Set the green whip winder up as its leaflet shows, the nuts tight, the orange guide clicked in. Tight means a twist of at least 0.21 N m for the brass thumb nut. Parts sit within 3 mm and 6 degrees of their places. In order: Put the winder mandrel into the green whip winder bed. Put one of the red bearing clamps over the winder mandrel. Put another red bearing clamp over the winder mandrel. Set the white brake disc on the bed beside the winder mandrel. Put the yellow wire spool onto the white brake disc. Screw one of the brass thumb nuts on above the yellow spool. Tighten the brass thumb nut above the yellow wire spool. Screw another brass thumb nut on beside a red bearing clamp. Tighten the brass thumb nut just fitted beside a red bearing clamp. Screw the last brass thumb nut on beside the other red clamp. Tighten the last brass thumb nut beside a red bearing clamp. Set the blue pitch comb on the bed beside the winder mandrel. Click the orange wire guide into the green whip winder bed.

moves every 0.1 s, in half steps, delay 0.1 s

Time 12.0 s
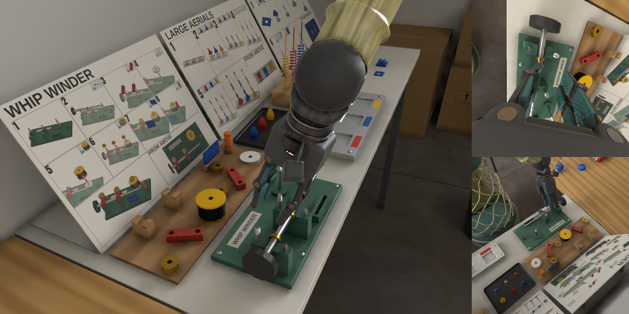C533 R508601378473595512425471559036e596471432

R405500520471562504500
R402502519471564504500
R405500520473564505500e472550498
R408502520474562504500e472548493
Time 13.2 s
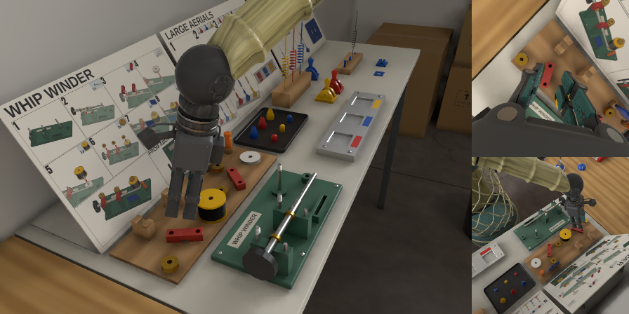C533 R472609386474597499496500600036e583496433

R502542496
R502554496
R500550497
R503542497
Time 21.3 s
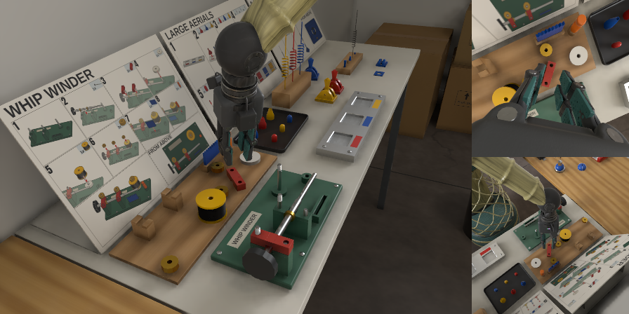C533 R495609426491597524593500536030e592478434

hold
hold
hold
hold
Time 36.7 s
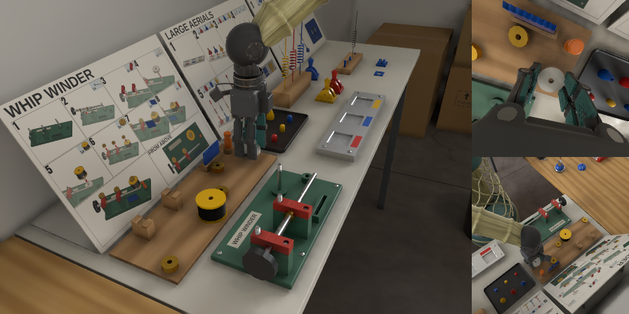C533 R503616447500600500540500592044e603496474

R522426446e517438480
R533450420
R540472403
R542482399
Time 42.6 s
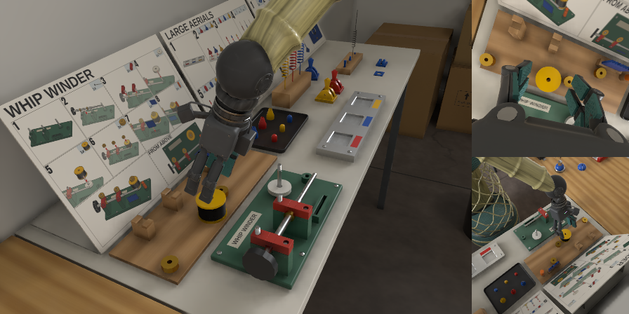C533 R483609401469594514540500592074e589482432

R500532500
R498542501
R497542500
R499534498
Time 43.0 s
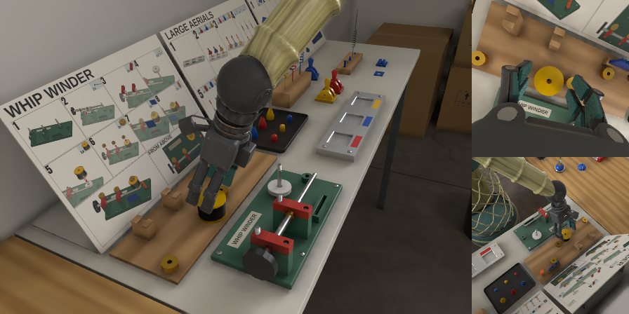C533 R483617402469594514540500592074e587486431

R502526499
R502514499
hold
hold
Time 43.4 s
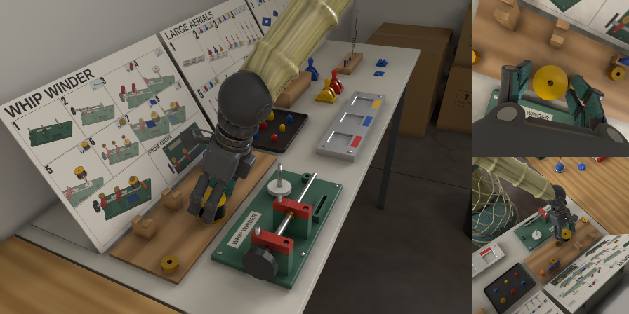C533 R483620401469594514540500592074e585489431

hold
R500498500500500500460
R500498500500500500460
R500500500500500500460
R500500500500500500460
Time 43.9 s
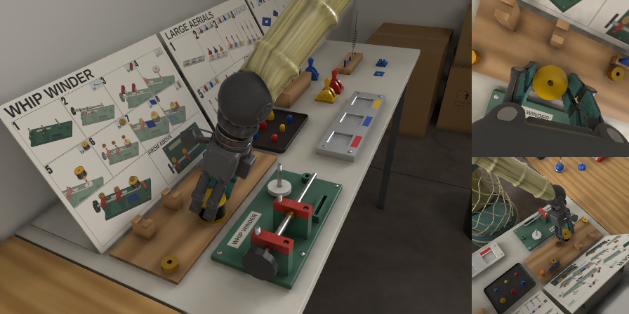C533 R483620401469594514540500592055e585488431

R500500500500500500490
R500500500500500500490
R500500500500500500490
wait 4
R500478500
R501454502
R505426503e526456512
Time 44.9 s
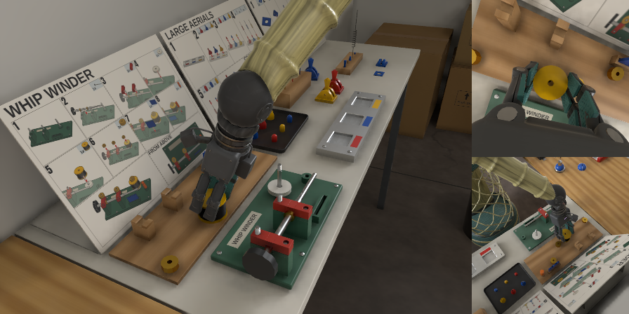C533 R483618401469594514540500592055e587486432

R518414505500496500500e534446518
R539422514500488500500e546440537
R562440525499482498500e553440552
R582462532499478498500
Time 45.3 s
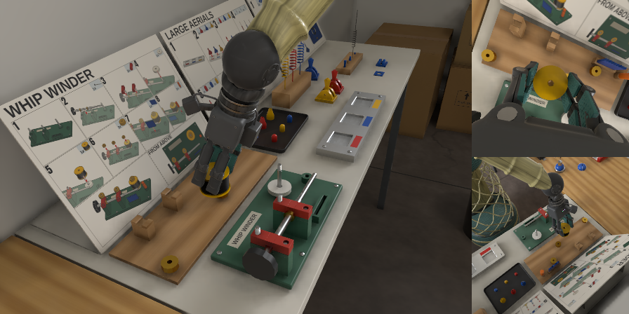C533 R489602404468594512534500594055e596473438

R590478535499474498500
R591488534500472500500
R587490532500474500500
R575496527502480499500
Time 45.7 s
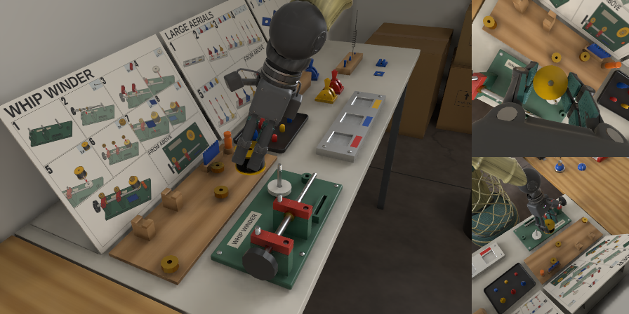C533 R507598411466594505516500599054e609464451

R555502521502484499500
R529508512
R512510505
R503510500
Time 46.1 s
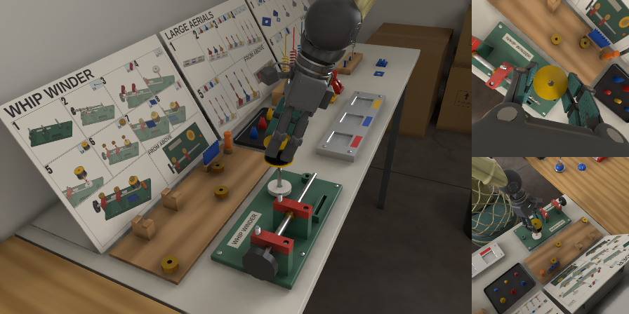C533 R517599415466594503507500600054e614462456

R502506499
R502502499
hold
hold
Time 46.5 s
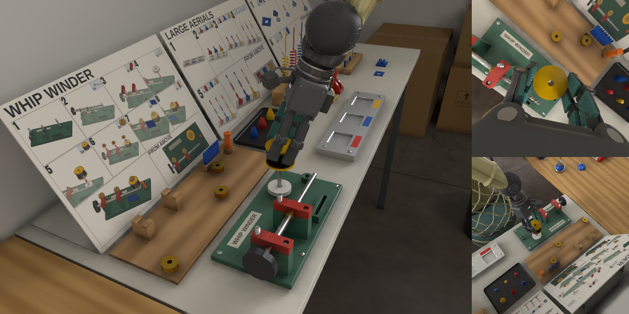C533 R518601415466594503507500600054e613463456

R499502498
R497506500
R498506501
R500504500
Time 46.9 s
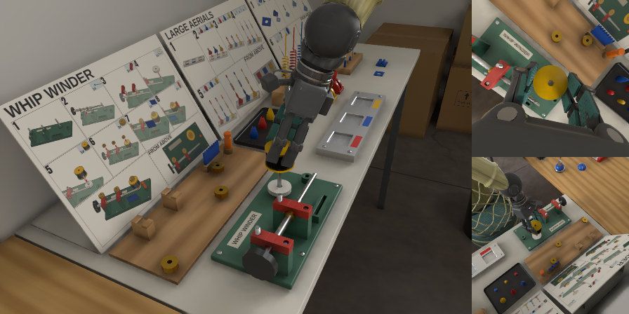C533 R517602415466594503507500600054e612464455

R502504499
R502506499
hold
hold
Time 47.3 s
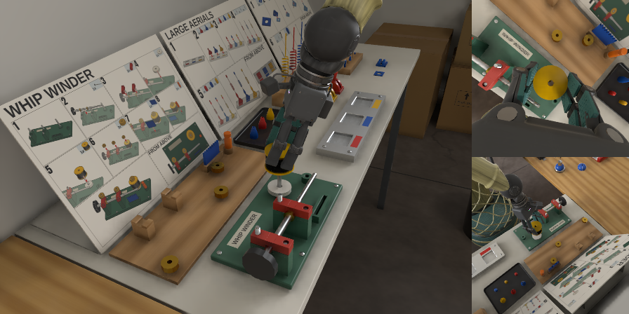C533 R517603415466594503507500600054e611464455

hold
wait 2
R500514500
R500532500e482512489
R500542500e477514483
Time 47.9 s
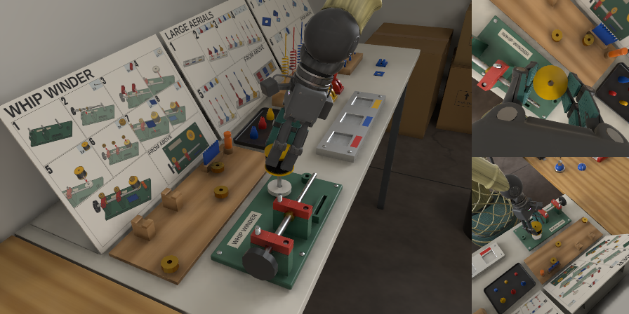C533 R517606415466594503507500600054e609466454

R502540499e477516483
R502534499e481514485
R502528499e485512486
R500514500e491506492
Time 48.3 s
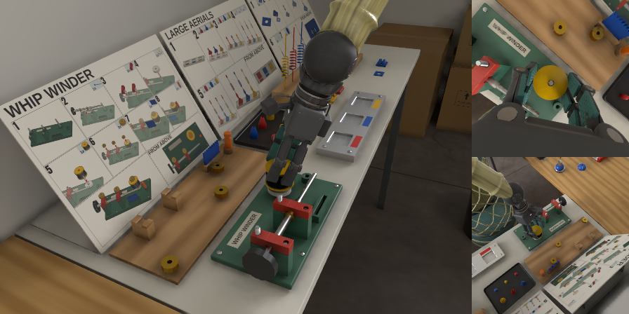C533 R517614415466594503507500600054e605469451

Re497500497
R500502500500498500500
hold
hold
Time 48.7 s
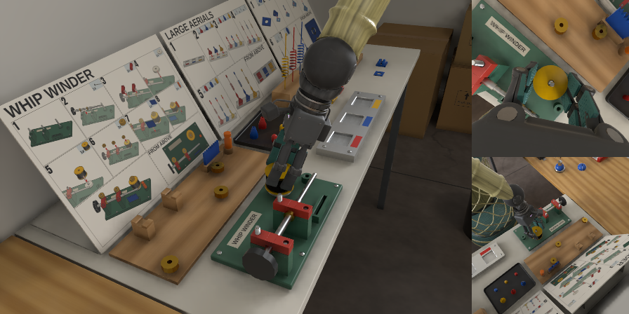C533 R517615415466594502506500600054e605469451

R500502500500500500515
R500500500
hold
hold
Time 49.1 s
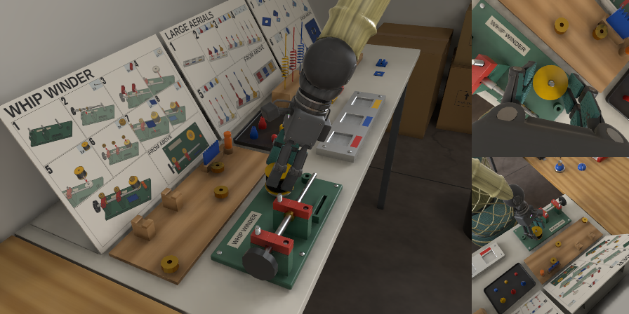C533 R517615415466594502506500600070e605469451

hold
hold
hold
R500472500
R499448498502496499500
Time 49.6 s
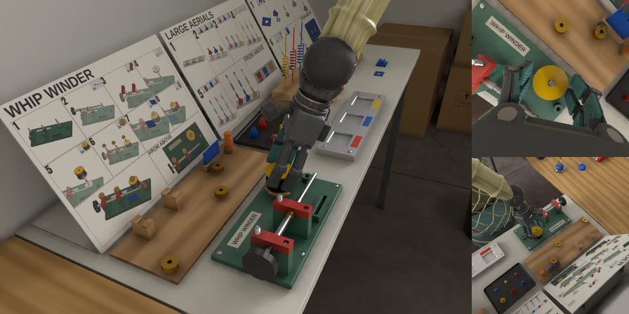C533 R517615415466594502506500600070e606468452

R487448501509476495500
R473468503515452490500
R462488502518438487500
R459498502519432486500e482562540
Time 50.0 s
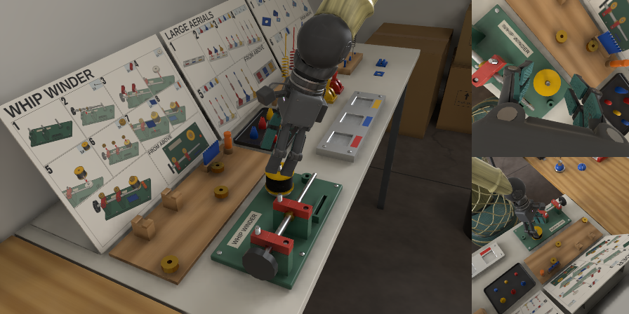C533 R513605415471596502482493598070e608474463

R460502500518430487500e476562527
R460502500516430488500
R460504500515428487500
R460504500512428487500
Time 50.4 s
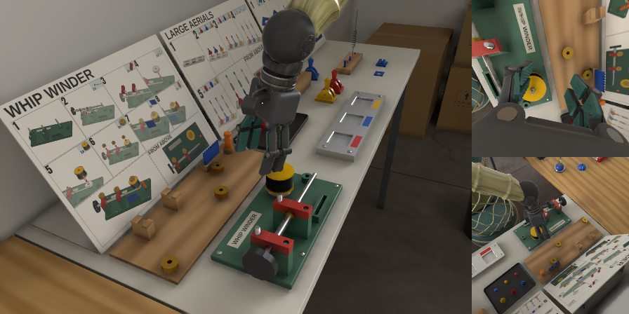C533 R505606415480598501435486575070e603487468

R460502500511428488500
R460502500509428489500
R460502500508428488500
R460504500508428488500
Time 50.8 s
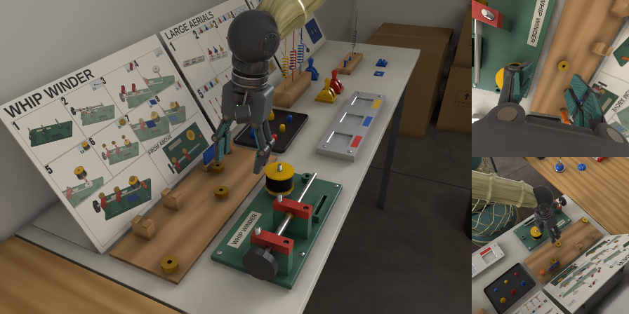C533 R496606415490599500405490529070e597500468

R463506501506430489500
R466508501502436490500
R474516501501454492500e477538480
R484522500502472496500e483526483
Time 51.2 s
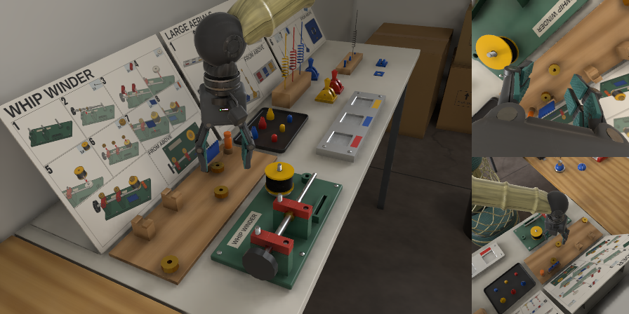C533 R488608416499600500402499481070e591510464

R493516498502486499500e493512492
hold
hold
hold
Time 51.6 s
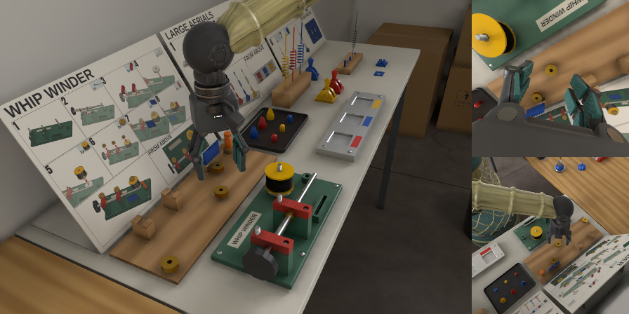C533 R487610416500600500404500472070e590512463

R499520498500500500474
R499540498
R500554497
R500552497
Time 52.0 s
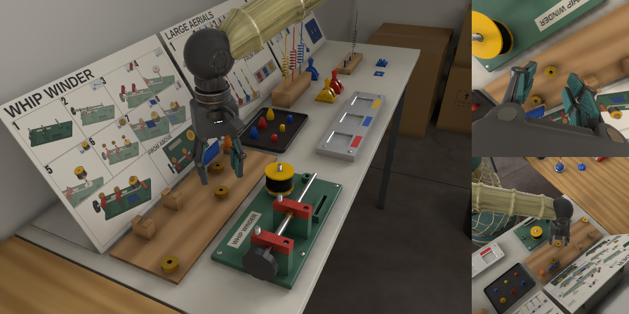C533 R487616415501600500404500472043e589516462

R502542499
R500532500
R498518501
hold
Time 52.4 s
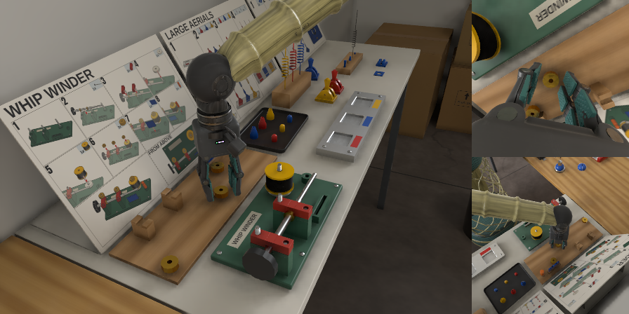C533 R487625415501600500404500472044e588521462

hold
hold
hold
R500500500500500500460
R502498499500500500460
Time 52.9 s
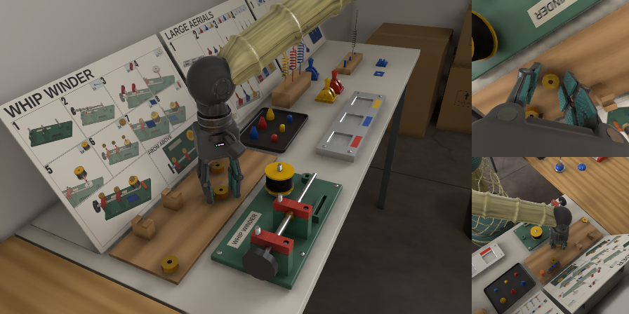C533 R487625415500600500404500472044e588521462

R502498499500500500460
R500500500500500500475
hold
hold
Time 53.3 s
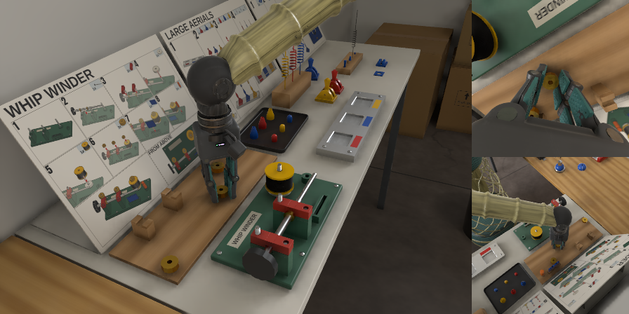C533 R487625415500600500404500472025e588521462

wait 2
R500474500
R502446499
R506418500500492500500
R513410499500480500500
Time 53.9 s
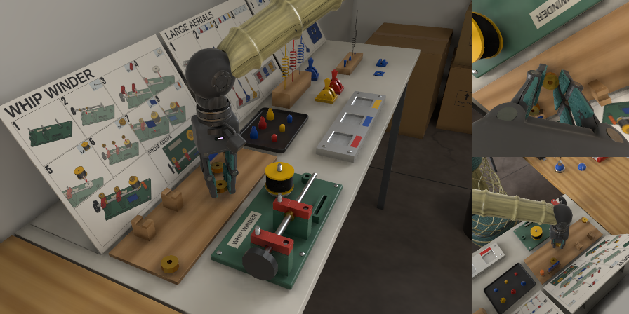C533 R487617415500600500404500471025e590515463

R523428499500458500500e523458520
R534456499500440500500e522472526
R538478498500430500500
R538490501500428500500
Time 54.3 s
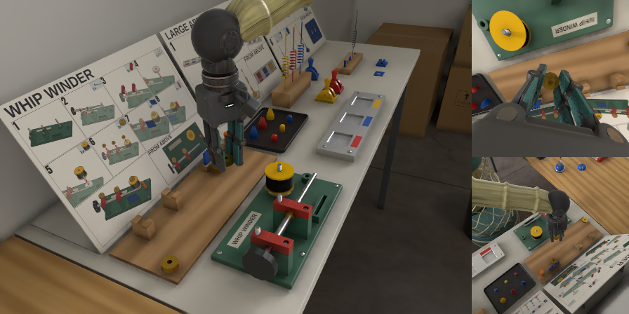C533 R493604415499600500420499440025e595508469

R540496500502428499500
R540496500502430499500
R541494498500430500500
R541494501500428500500
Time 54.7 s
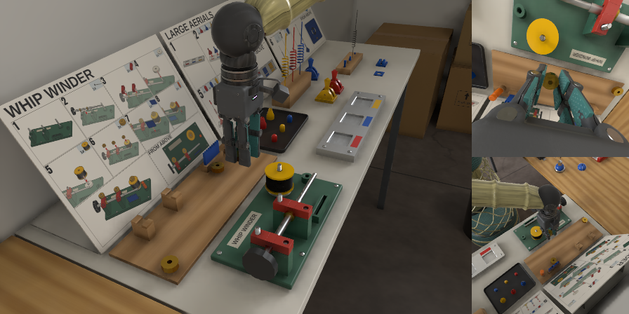C533 R501603415500600500462500408025e600509476

R540494500500428500500
R538496498502428499500
R538496498502428499500
R540496500502430499500
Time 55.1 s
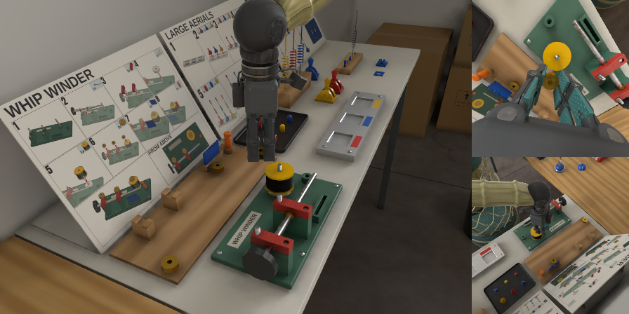C533 R510602415499600500515500401025e605510483

R535498501499440498500
R527502500499452498500
R517508498500468500500
R507512499500486500500
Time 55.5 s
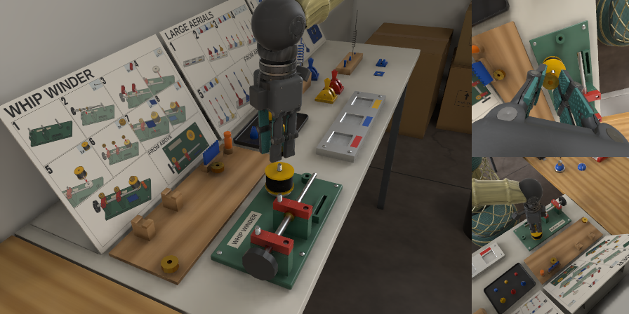C533 R516602415500600500553500415025e608511487

R502512499500496500500
R500510500
hold
hold
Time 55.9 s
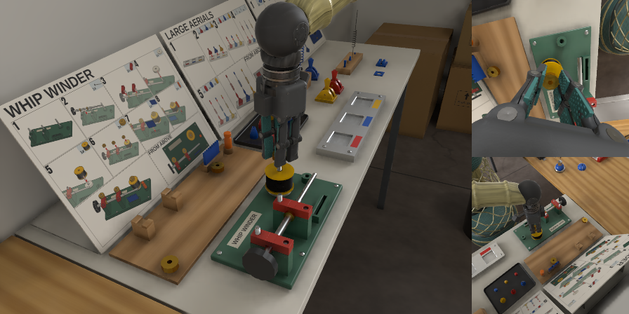C533 R517605415500600500557500418025e608512487

hold
R500504497
R499508496
R499510496
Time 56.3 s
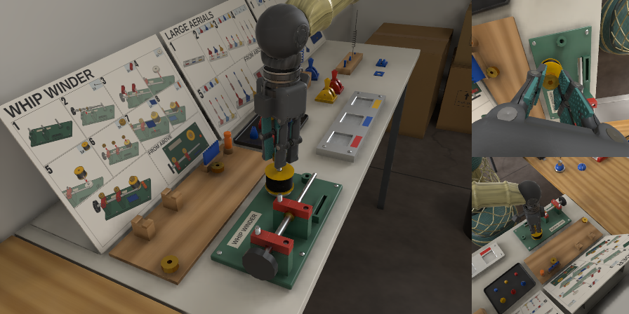C533 R517606415500600500556500417025e607513487

R500510497
R502512499
R500514500
R500510500
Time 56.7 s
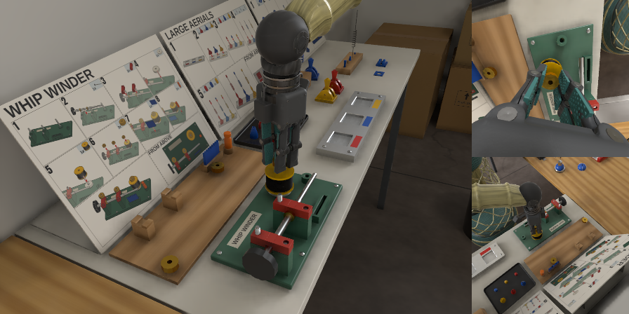C533 R517608415500600500556500417025e607514486

hold
hold
R500502500500544500500
R500502500499586498500
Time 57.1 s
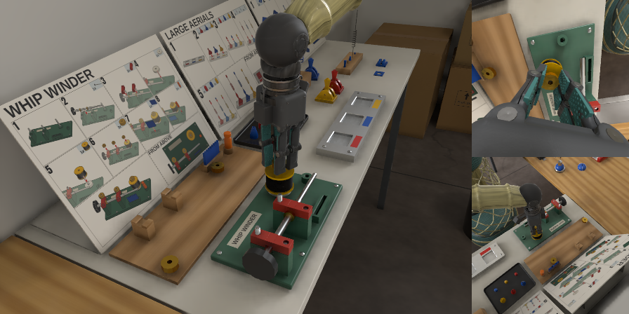C533 R517608415500600500546500411025e607514486

R500502500499604498500e497474487
R500502500499606498500
R500502500499604498500
R500502500499604498500
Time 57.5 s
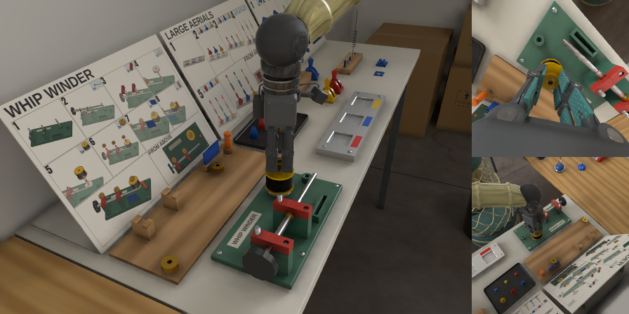C533 R517609415500600500471500404025e606508483

R502502499499606498500
R502502499499606498500
R502502499499606498500
R502502499499606498500
